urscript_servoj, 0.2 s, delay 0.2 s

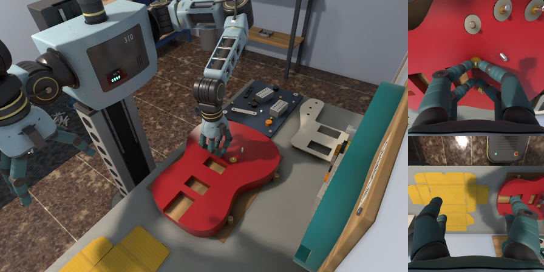R joints 0 108 29 113 -61 107 122, 353 -361 321, 0 0 -100, 0 100 0, 112, tips 19 -66 131, 19 66 131, -19 66 131, -19 -66 131. L joints 99 21 -109 102 -90 71 157, 439 28 65, 8 -1 -100, 22 98 1, 8, tips 18 11 132, 19 -13 132, -19 -8 131, -19 8 131. Torso joints 676. Base. Camera 777 -415 684, -47 53 -71, 80 60 -7
servoj([-0.0071, 1.8888, 0.5003, 1.9730, -1.0645, 1.8654, 2.1328]) # right
rq_move(0) # right
set_thumb([0.019, -0.066, 0.131]) # right
set_index([0.019, 0.066, 0.131]) # right
set_middle([-0.019, 0.066, 0.131]) # right
set_ring([-0.019, -0.066, 0.131]) # right
servoj([1.7276, 0.3723, -1.9106, 1.7796, -1.5661, 1.2368, 2.7422]) # left
rq_move(238) # left
set_thumb([0.018, 0.011, 0.132]) # left
set_index([0.019, -0.013, 0.132]) # left
set_middle([-0.019, -0.008, 0.131]) # left
set_ring([-0.019, 0.008, 0.131]) # left
set_torso([0.676])
set_base([0.000, 0.000, 0.0000])

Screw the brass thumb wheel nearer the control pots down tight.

servoj([-0.0103, 1.8772, 0.4917, 1.9832, -1.0776, 1.8577, 2.1350]) # right
servoj([1.6787, 0.3817, -1.8871, 1.7764, -1.5540, 1.1972, 1.8530]) # left
rq_move(255) # left
set_thumb([0.018, 0.004, 0.131]) # left
set_index([0.019, -0.005, 0.130]) # left
set_middle([-0.019, -0.002, 0.130]) # left
set_ring([-0.019, 0.002, 0.130]) # left
set_torso([0.681])
set_base([0.000, 0.000, -0.0002])
